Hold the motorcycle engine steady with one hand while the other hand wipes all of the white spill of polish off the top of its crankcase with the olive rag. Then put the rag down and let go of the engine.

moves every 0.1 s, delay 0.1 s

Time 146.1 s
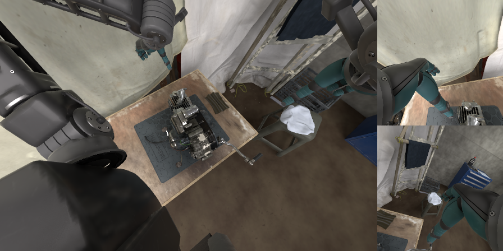C568 R570558292500599516592494539096t515488623i521606624m504606625r487607622e581534193 L470590354511598514579500439096t515512623i521394624m504394625r487393622e401515318

hold
R500498500 L500498500
R500492500e500492500 L500492500e500492500
R500485500e500484500 L500485500e500484500
R500478500e500479500 L500478500e500479500
R500474500e499477500 L500474500e499478499
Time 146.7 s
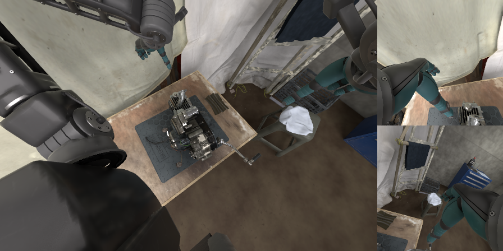C568 R570558292500599516592494539096t515488623i521606624m504606625r487607622e581534193 L470589354511598514579500439096t515512623i521394624m504394625r487393622e401515317

R500474500e499476500 L500474500e499477499
R500476500e499477500 L500476500e500477499
R500479500e500479500 L500478500e500478500
R500478500e500478500 L500478500e500478500
R500478500e500478500 L500478500e500478500
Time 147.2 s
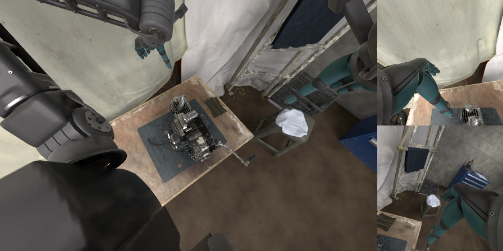C568 R570557292500599516592494539096t515488623i521606624m504606625r487607622e580533193 L470588354511598514579500439096t515512623i521394624m504394625r487393622e400515317

R500479500e500479500 L500479500e500479500
R500480500e500480500 L500480500e500480501
R500481500e500480500 L500481500e501479501
R500484500e501481500 L500484500e502479502
R500491500e501487500 L500491500e502485502
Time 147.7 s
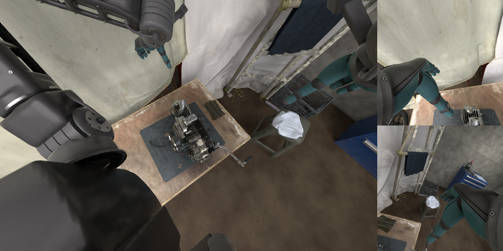C568 R570557292500599516592494539096t515488623i521606624m504606625r487607622e581534193 L470589354511598514579500439096t515512623i521394624m504394625r487393622e401515317

R500497500 L500497500
hold
hold
hold
hold
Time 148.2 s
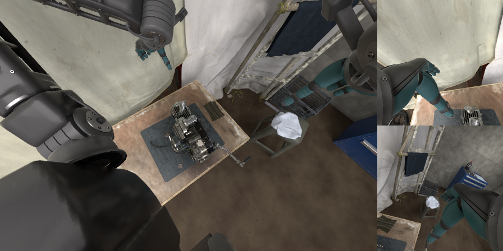C568 R570558292500599516592494539096t515488623i521606624m504606625r487607622e581534193 L470590354511598514579500439096t515512623i521394624m504394625r487393622e401515317

B501500502
B503500507
B507500514
B511500522
B515500530
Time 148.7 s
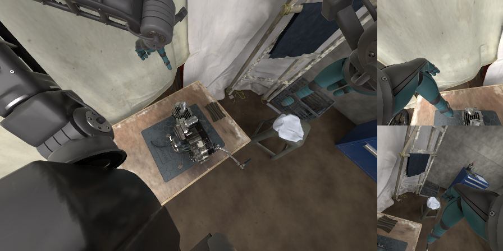C569 R570558292500599516592494539096t515488623i521606624m504606625r487607622e581534193 L470590354511598514579500439096t515512623i521394624m504394625r487393622e401515317

B519499538
B523499545
B527498552
B531496558
B535494563
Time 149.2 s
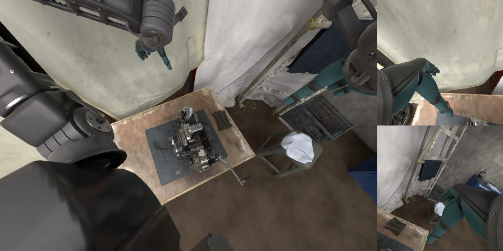C568 R570558292500599516592494539096t515488623i521606624m504606625r487607622e581534193 L470590354511598514579500439096t515512623i521394624m504394625r487393622e401515317

B538493568
B541490573
B543486577
B545483580
B546480582
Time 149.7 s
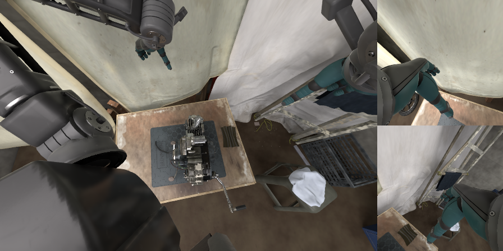C569 R570558292500599516592494539096t515488623i521606624m504606625r487607622e581534193 L470590354511598513579500439096t515512623i521394624m504394625r487393622e401515317

B546477584
B545473586
B544470587
B542468586
B539466584
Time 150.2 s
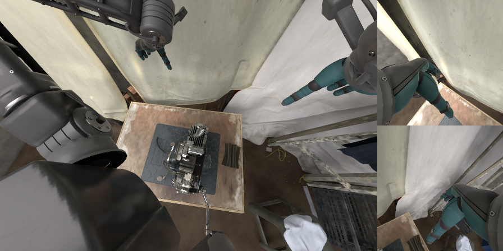C569 R570558292500599516592494539096t515488623i521606624m504606625r487607622e581534193 L470590354511598514579500439096t515512623i521394624m504394625r487393622e400515317

B535464582
B532463580
B528464577
B524465574
B520467569
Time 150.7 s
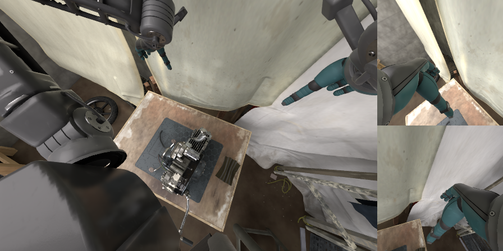C568 R570558292500599516592494539096t515488623i521606624m504606625r487607622e581534193 L470590354511598514579500439096t515512623i521394624m504394625r487393622e400515317

B517469564
B513472558
B510474551
B508478545
B507482538
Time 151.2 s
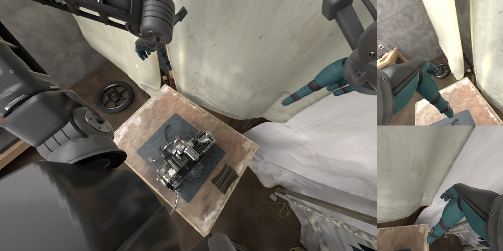C569 R570558292500599516592494539096t515488623i521606624m504606625r487607622e581534193 L470590354511598514579500439096t515512623i521394624m504394625r487393622e401515317

B504485531
B502489523
B502493515
B501497507
hold
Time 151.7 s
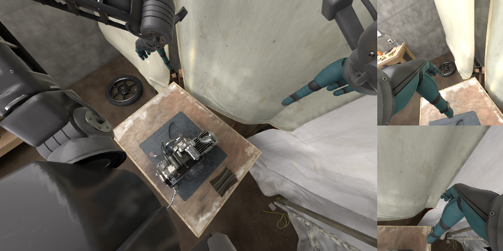C568 R570558292500599516592494539096t515488623i521606624m504606625r487607622e581534192 L470590354511598514579500439096t515512623i521394624m504394625r487393622e401515317

hold
hold
hold
hold
R498502500500500501500
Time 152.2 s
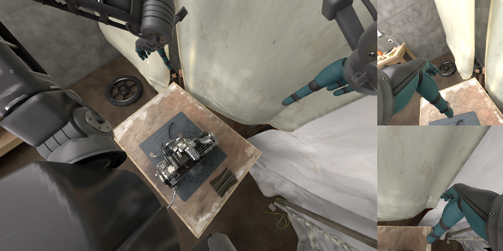C568 R570558292500599516592494539096t515488623i521606624m504606625r487607622e581534193 L470590354511598514579500439096t515512623i521394624m504394625r487393622e401515317

R495506501501499504500
R491510502502498508500
R487514502502497513500e505509496
R482518503503496517500e506510494
R477520503504496521500e508515493
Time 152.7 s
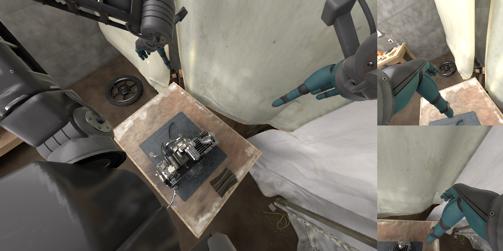C568 R564564293482597519590509543096t515488623i521606624m504606625r487607622e583538191 L470590354511599514579500439096t515512623i521394624m504394625r487393622e401515317

R472521502505496525500e510520492
R467519500505496529500e510523491
R463516499505498533500e510526490
R460511497505499538500e510529488
R460504496505501542500e510531485
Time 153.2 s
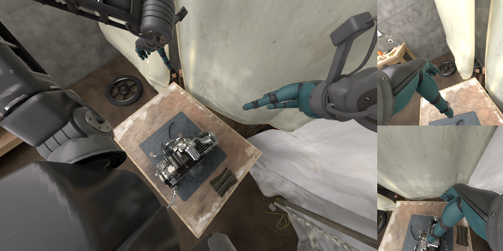C568 R544572294433570525571550550096t515488623i521606624m504606625r487607622e588550186 L470590354511598514579500439096t515512623i521394624m504394625r487393622e401515317

R463496494504503545500e509533483
R467487493503506548500e507533482
R475480493501508551500e506536479
R486474493499511553500e504539476
R499472494497513555500e502537474
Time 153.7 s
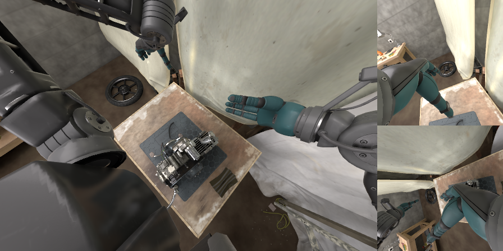C568 R527562291408494537514587548096t515488623i521606624m504606625r487607622e591569176 L470590354511598514579500439096t515512623i521394624m504394625r487393622e401515317

R513473495494514557500e499537474
R527478497491516558500e497536472
R539486498488517558500e494535471
R549499498486518558500e492533469
R555513497483519557500e490530468
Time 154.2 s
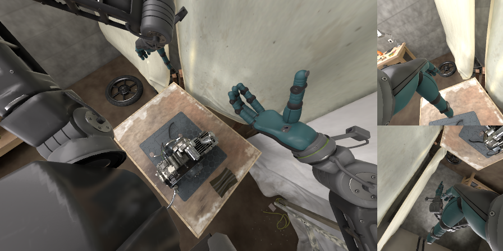C568 R544551290468432566440568542096t515488623i521606624m504606625r487607622e590586161 L470590354511598514579500439096t515512623i521394624m504394625r487393622e401515317

R558529495481519556500e489526467
R555544491479518554500
R549557487477518552500
R540567482476517550500
R529574477475516547500e485515471
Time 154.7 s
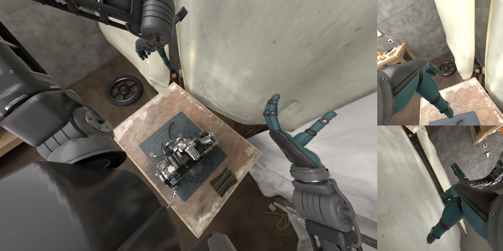C568 R574576285549474583415510552096t515488623i521606624m504606625r487607622e583597144 L470590354511598514579500439096t515512623i521394624m504394625r487393622e401515317

R518577472475516544500e485512472
R506577468474514541500e485509475
R497572464475513538500e486505476
R488567461475511534500e487503478
R482560460476510531500e489501480
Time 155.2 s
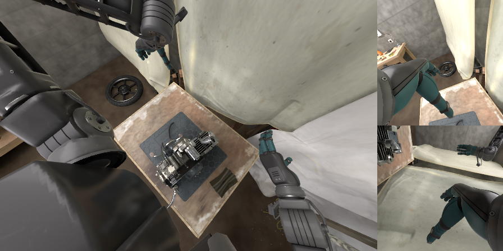C568 R577618267559551562436483575096t515488623i521606624m504606625r487607622e575601131 L470590354511598514579500439096t515512623i521394624m504394625r487393622e401515317

R477552461477508528500e490501483
R476543463479507524500e492499485
R476534465482506520500e493497487
R477527469484504517500e494498489
R480521474487503514500e495498492
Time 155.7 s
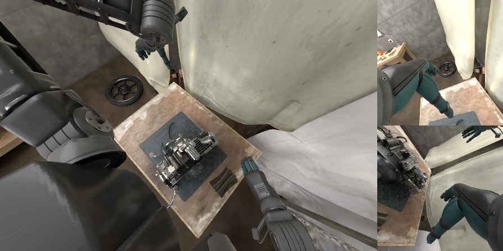C569 R564641246535589530452489587096t515488623i521606624m504606625r487607622e571600123 L470590354511599514579500439096t515512623i521394624m504394625r487393622e401515317

R485514481490502510500e496499494
R490509487493502507500e497500496
R495505493496501504500
hold
R500500500
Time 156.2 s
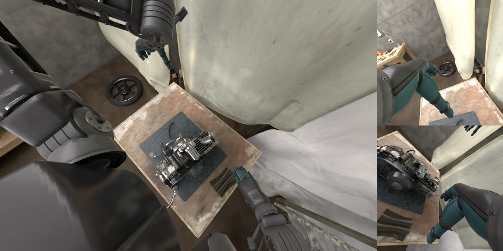C568 R559646240525595519455493589096t515488623i521606624m504606625r487607622e570600121 L470590354511598514579500439096t515512623i521394624m504394625r487393622e401515317

hold
hold
R500507500t500508501i500493501m500492500r500492500 L502502497496500498500t500499500r500505500
R500515500t500512501i500488501m500488500r500488500 L505505494492500495500t500489503i500506502m500503501
R500523500t500507501i500491501m500488500r500488500 L507508491488500493500t500497501i500504501m500504500r500503500
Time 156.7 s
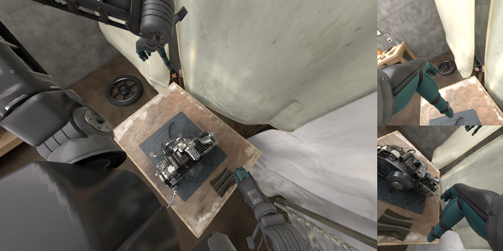C568 R559649240525595519455494589088t515495624i521598626m504599625r488599622e569601121 L471591352514599508579494439096t515509624i521396625m504394626r488397622e400517318

R500529501t500505500i500496500m500495500r500495500 L508510488486499491500t500487503i500506502m500504500
R500534501t500504500m500499500r500497500 L509512486484499490500t500502499i500499499
R499537501t500515501i500493501m500498500 L510512486483500490500t500493501i500501500
R499538500t500505500i500497500 L510511487483500490500t500506499i500496499
R500538500t500513500i500492500m500494500 L511510487484499490500t500505499
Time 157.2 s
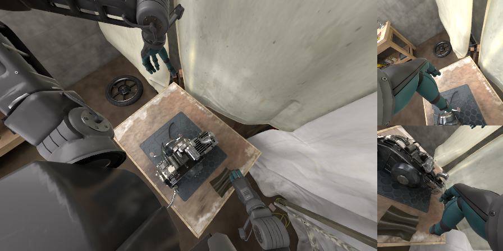C568 R559667240525595519455493589068t515508625i521590626m504592625r488592622e566608122 L477596344531593480576464446086t515502625i521404627m504398626r488398622e394526322

R500538500t500494499i500502499m500499500 L511509487484498490500
R500538500m500501500 L511509486484498489500
R500537500 L511508487484498489500
R500536500 L511507487485497489500
R500533500 L512505487485497489500
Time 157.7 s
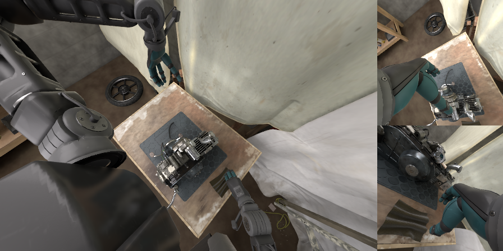C568 R559687240525595519455494589074t515503624i521591625m504591625r488592622e562615125 L483600336549576457567436463094t515508624i521398625m504398626r488398622e391535324

R500529500 L512504487485496489500
R500520500 L512503488485495489500
R500513500 L513502489485495489500
R500507500 L513501489485495489500
R500503500 L513501489485494489500
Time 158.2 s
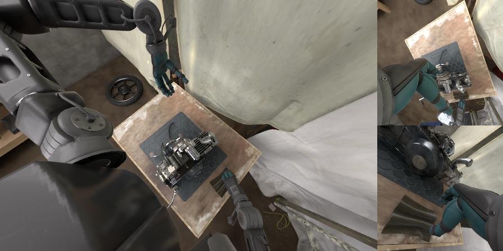C568 R559697240525595519455494589074t515502624i521592625m504592625r488592622e560618128 L491600329566550444554417489094t515508624i521398625m504398626r488398622e388540325

L512501490486493489500
L512500491486492490500
L512499492486492490500
L513498493486492490500
L513498494486491491500
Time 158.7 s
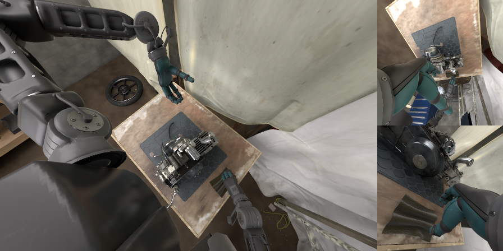C568 R559697240525595519455494589074t515502624i521592625m504592625r488592622e560618128 L498599325581521445537409518094t515508624i521398625m504398626r488398622e386543325

L513498494486490491500
L512499495486489491500
L512499496487489492500
L512499496487489493500
L512499497487488493500
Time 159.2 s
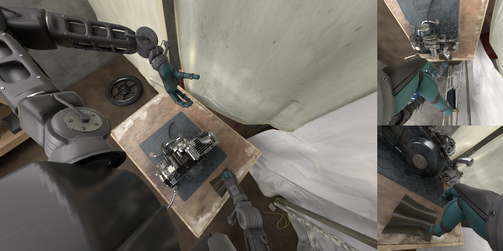C568 R559697240525595519455494589074t515502624i521592625m504592625r488592622e560618128 L506597323591496460516413546094t515508624i521398625m504398626r488398622e385546325

L511500499486487494500
L511501500486487495500
L511501500487487496500
L510502501487487497500
L509503501487487498500
